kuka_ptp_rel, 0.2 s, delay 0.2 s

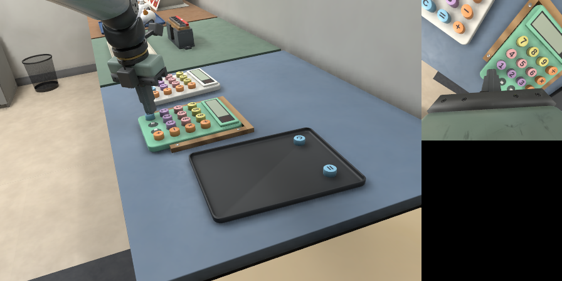R joints -66 72 -6 43 3 57 17, 379 668 41, 11 12 -99, 71 -70 0, 0. Torso joints 518. Camera 312 -73 369, 22 83 -51, 95 -31 -10

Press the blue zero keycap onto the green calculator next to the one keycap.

PTP_REL {A1 0.39, A2 -1.16, A3 -0.14, A4 0.41, A5 0.11, A6 0.89, A7 0.46}
